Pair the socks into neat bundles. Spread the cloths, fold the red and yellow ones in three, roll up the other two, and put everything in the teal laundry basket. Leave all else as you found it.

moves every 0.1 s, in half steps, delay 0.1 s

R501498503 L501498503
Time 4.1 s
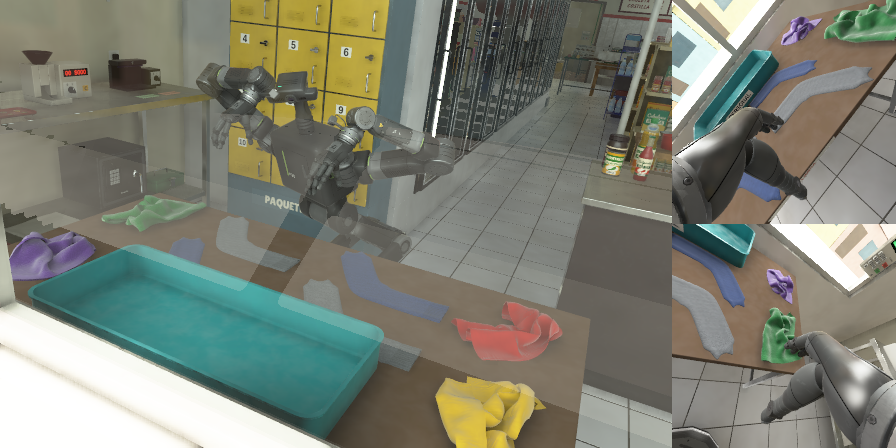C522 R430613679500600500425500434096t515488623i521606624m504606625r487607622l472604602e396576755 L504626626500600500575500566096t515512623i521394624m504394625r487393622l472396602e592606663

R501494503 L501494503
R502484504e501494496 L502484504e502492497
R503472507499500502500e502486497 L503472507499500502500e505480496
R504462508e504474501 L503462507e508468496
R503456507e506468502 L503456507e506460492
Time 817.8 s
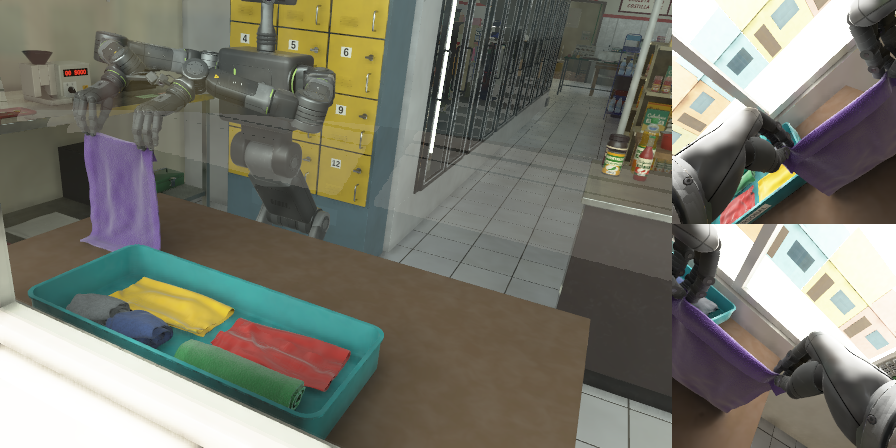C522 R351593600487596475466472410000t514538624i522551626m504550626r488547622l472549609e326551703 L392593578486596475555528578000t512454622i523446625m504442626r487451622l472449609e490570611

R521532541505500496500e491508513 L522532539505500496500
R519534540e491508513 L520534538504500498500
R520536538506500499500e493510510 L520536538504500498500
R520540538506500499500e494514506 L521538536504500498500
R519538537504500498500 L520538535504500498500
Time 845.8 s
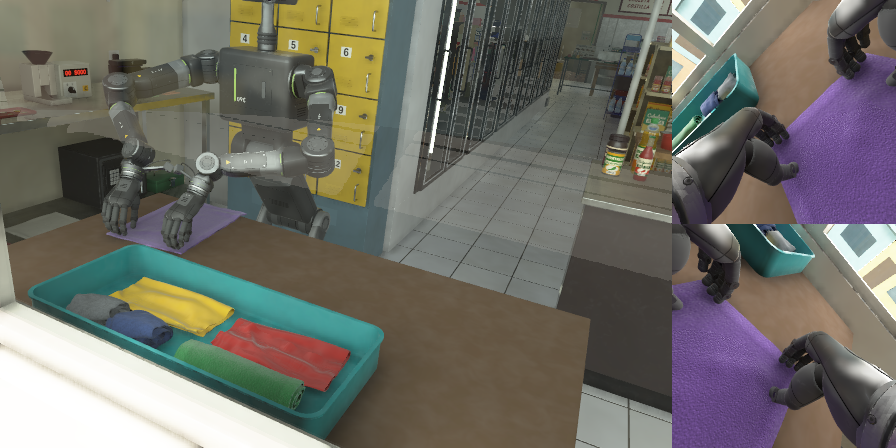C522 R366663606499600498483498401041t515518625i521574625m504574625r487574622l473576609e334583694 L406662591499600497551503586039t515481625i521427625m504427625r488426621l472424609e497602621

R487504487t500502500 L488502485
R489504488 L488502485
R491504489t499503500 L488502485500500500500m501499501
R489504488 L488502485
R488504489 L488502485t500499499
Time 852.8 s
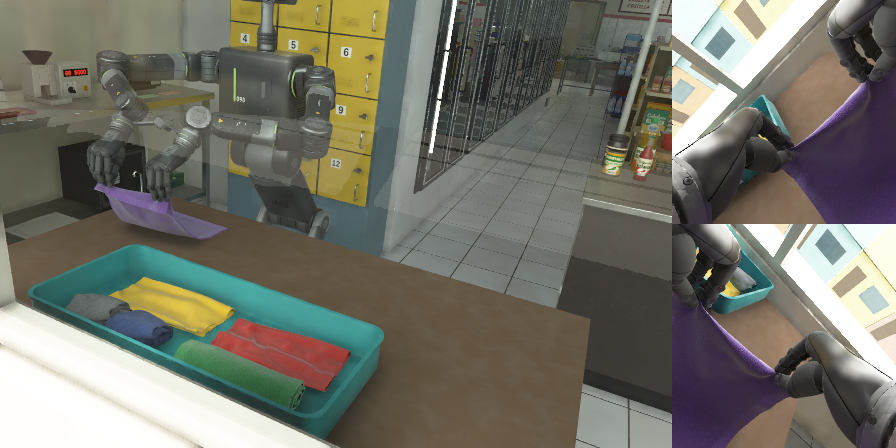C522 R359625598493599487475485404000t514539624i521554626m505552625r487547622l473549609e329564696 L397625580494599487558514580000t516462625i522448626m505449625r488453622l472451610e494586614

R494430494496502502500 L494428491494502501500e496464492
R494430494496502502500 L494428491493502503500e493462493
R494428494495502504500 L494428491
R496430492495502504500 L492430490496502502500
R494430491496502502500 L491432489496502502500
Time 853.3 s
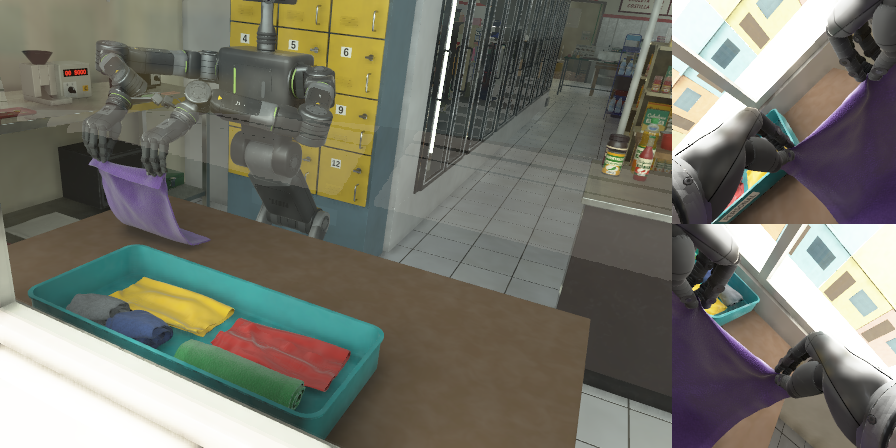C522 R357607596491598482474480406000t514539624i521554626m505552625r487547622l473549609e329556697 L395607578492598482559519578000t516462625i522447626m505449625r488453622l472451610e492578612

R492430490494502501500e507468497 L492430487495502504500
R491430489e507464500 L492430487493502503500
R492430487496502502500 L493430486e485464497
R492432487495502504500 L490432486496502502500e484462499
R493436488 L491434484495502504500
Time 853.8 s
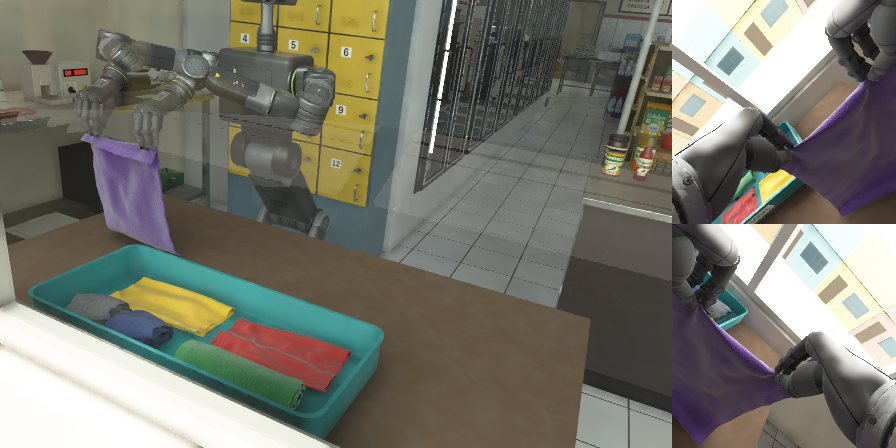C522 R355589593489597479472477407000t514539624i521554626m505552625r487547622l473549609e330548697 L392590574489597479560523576000t516461625i522447626m505449625r488453622l472451610e489570611

R494448491496502502500 L493448488
R494458494 L496458492496500502500
R495470497 L496468495
R498484499497500501500
L502492501
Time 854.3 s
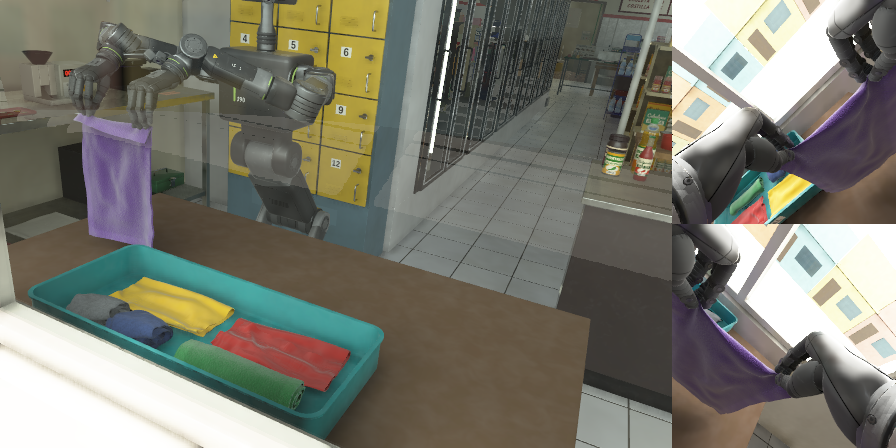C522 R353577590487596476471474408000t514539624i521554626m505552625r487547622l473549609e332543696 L390577570487596476560527575000t516461625i522447626m505449626r488453622l472451610e486563612

hold
hold
hold
hold
hold
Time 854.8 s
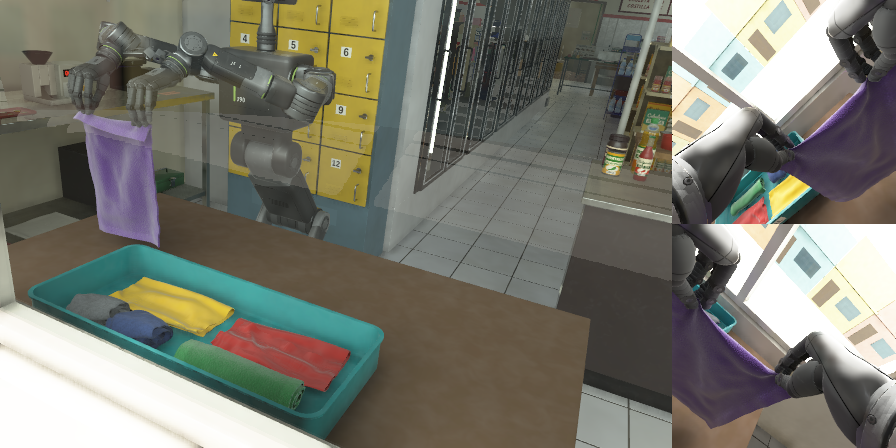C522 R353576590487596475472472408000t514539624i521554626m505552625r487547622l473549609e332543697 L390576570487596476560527575000t516461625i522447626m505449626r488453622l472451610e485563612

hold
hold
hold
hold
hold
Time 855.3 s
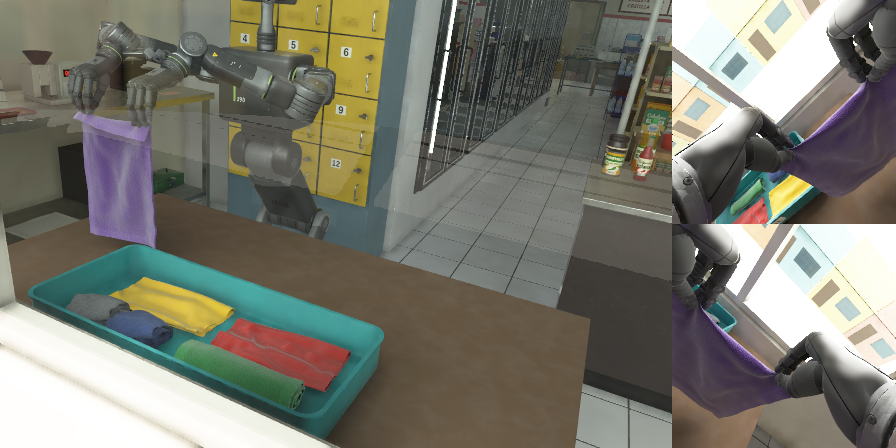C522 R353576590487596475472472408000t514539624i521554626m505552625r487547622l473549609e332543697 L390576570487596476560527575000t516461625i522447626m505449626r488453622l472451610e485563612

hold
hold
hold
hold
hold
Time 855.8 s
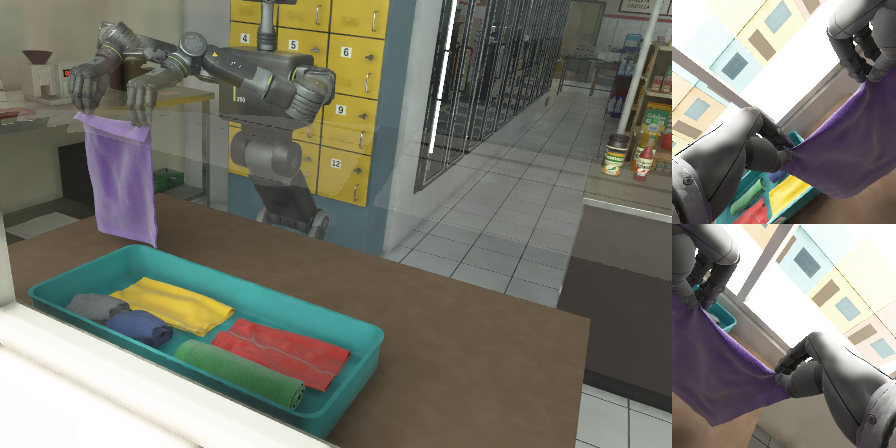C522 R353576590487596475472472408000t514539624i521554626m505552625r487547622l473549609e332543697 L390576570487596476560527575000t516461625i522447626m505449626r488453622l472451610e486563612

hold
hold
hold
hold
hold
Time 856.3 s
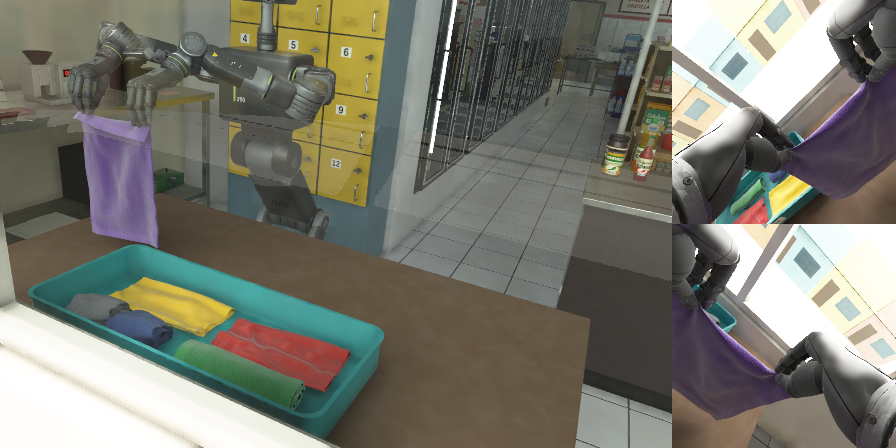C522 R353576590487596475472472408000t514539624i521554626m505552625r487547622l473549609e332543697 L390576570487596476560527575000t516461625i522447626m505449626r488453622l472451610e486563612

hold
hold
hold
hold
hold
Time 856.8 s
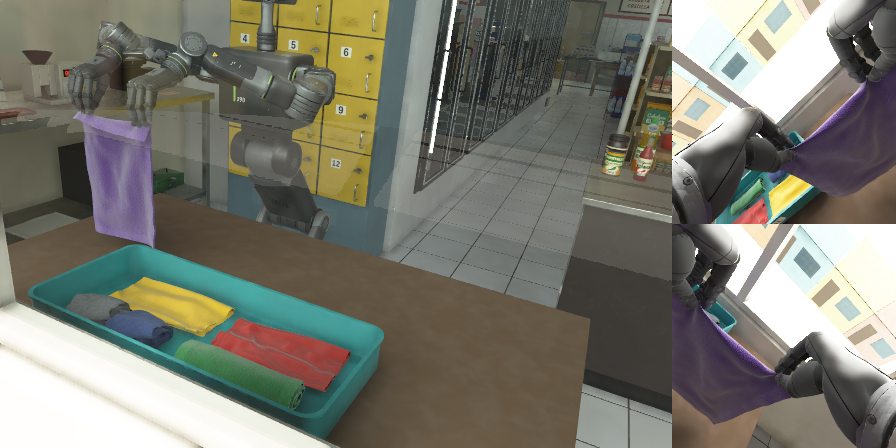C522 R353576590487596475472472408000t514539624i521554626m505552625r487547622l473549609e332543697 L390576570487596476560527575000t516461625i522447626m505449626r488453622l472451610e485563612

hold
hold
hold
hold
hold
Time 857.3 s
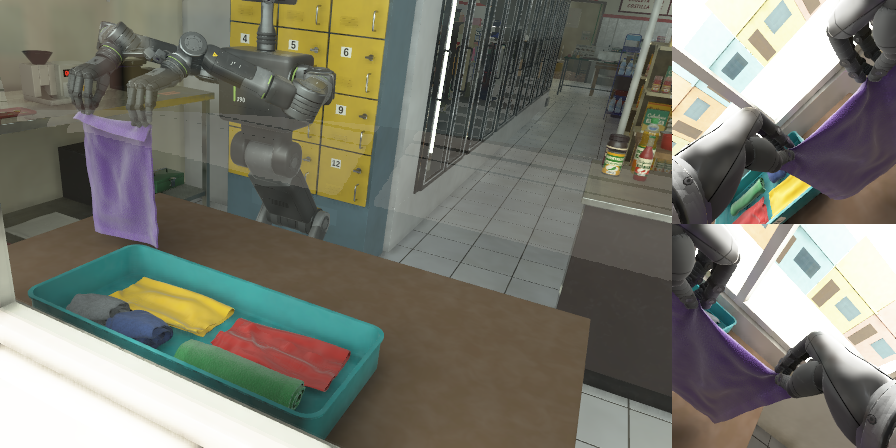C522 R353576590487596475472472408000t514539624i521554626m505552625r487547622l473549609e332543697 L390576570487596476560527575000t516461625i522447626m505449626r488453622l472451610e485563612

hold
hold
R503510507502500501500 L502510504
R505524511503500499500 L504524508501502498500
R509536518504500498500 L510536517
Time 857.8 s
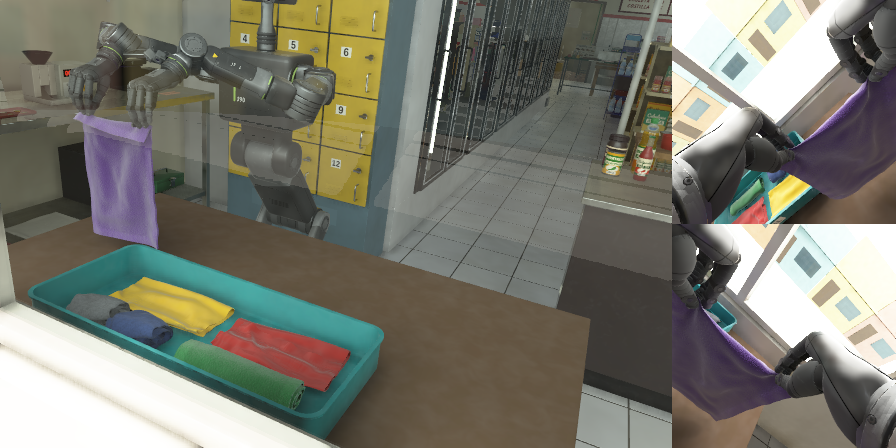C522 R353578591487596476472473408000t514539624i521554626m505552625r487547622l473549609e332543697 L390578571487596476560527575000t516461625i522447626m505449626r488453622l472451610e486563612

R515538527504500498500 L515538527504500498500
R521532541506500499500 L522534539504500498500
R524526550507500497500 L526526547505500496500
R526524551507500497500 L527524550505500496500
R527528550505500496500 L527526550507500497500e522510500
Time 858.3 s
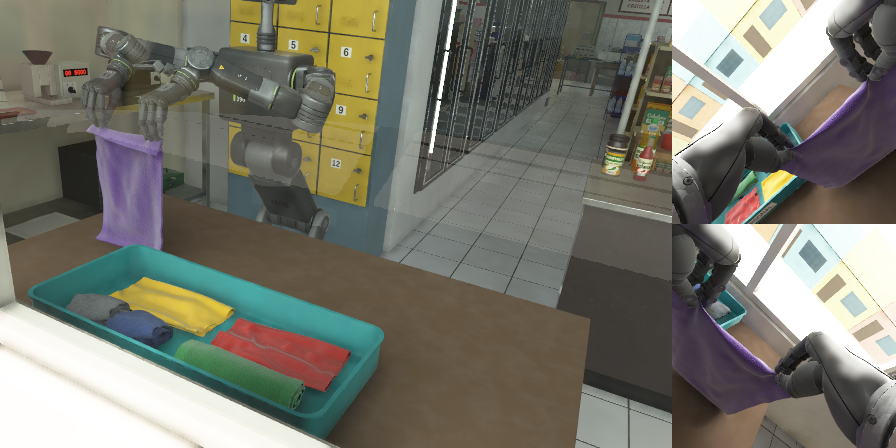C522 R358587599489597480471478407000t514539624i521554626m505552625r487547622l473549609e329547700 L395587579489597479561523576000t516461625i522447626m505449625r488453622l472451610e491569611

R524530547505500496500e489504517 L525530548507500497500e526512501
R522532546507500497500 L525530546505500496500e523512501
R523532545506500499500 L523532545505500496500e521516502
R523532545506500499500 L524534543505500496500e518514502
R523534545507500497500 L523534545507500497500
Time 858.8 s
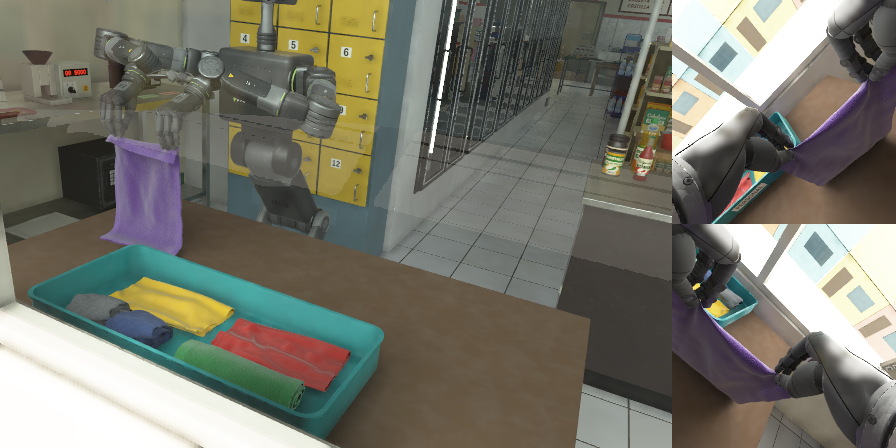C522 R364596611491598484471482406000t514539624i521554626m505552625r487547622l473549609e326548704 L402596591492598484562518577000t516461625i522447626m505449625r488453622l472451610e497572612

R521534543 L523534545
R522536542504500498500 L522536542504500498500
R521536543505500496500 L522536542505500496500
R521536543507500497500 L522536542505500496500
R522538542 L522536542505500496500
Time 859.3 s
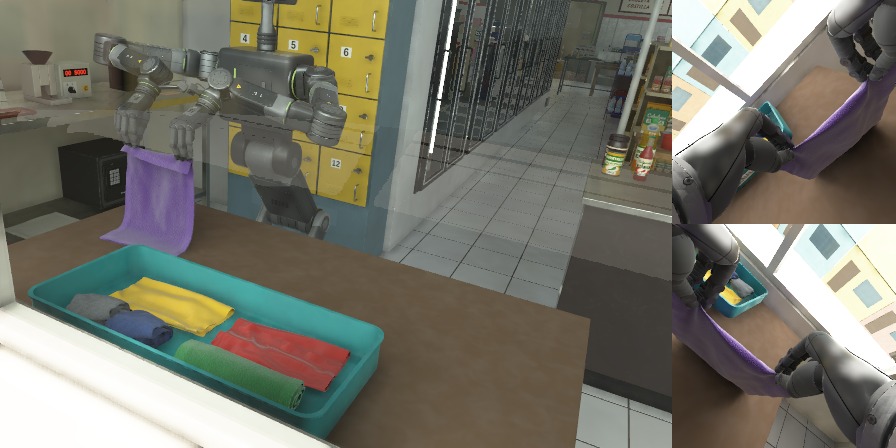C522 R370605622494599488470487406000t514539624i521554626m505552625r487547622l473549609e324553707 L407605602494599488562513577000t516462625i522447626m505449625r488453622l472451610e502577613

R521538541504500498500e497514505 L522538542506500499500
R522540542505498496500e496510507 L522538542506502499500
R521538541507500497500e495514504 L521538541505502496500
R521538541506500499500e497520501 L522538539505500496500e513518506
R521540541506500499500e497522501 L522542539505500496500e512516508
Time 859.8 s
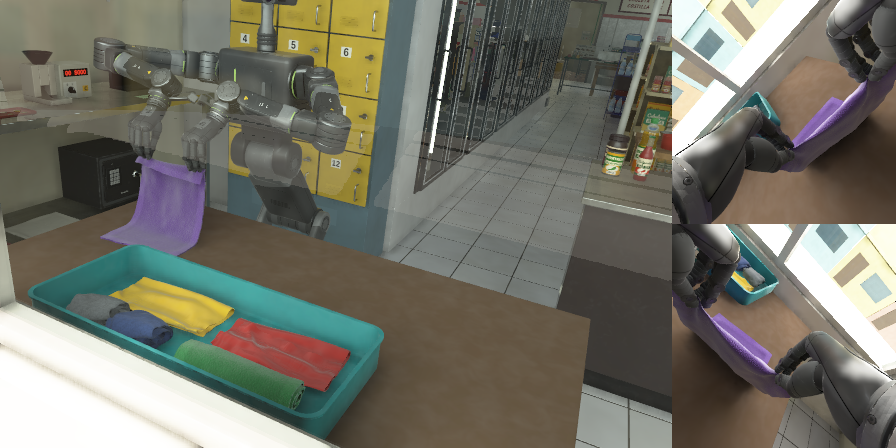C522 R375616633496600493470492405000t514539624i521554626m505552625r487547622l473549609e322556708 L413616613496600492563508578000t516462625i522447626m505449625r488453622l472451610e506583614

R520538538504500498500e496520502 L520538538504500498500
R519544540504500498500e500528500 L521544541504500498500
R519544540504500498500e500526500 L520542538504500498500
R520542538504500498500 L520540535504500498500
R519544537507500497500 L519544537505500496500
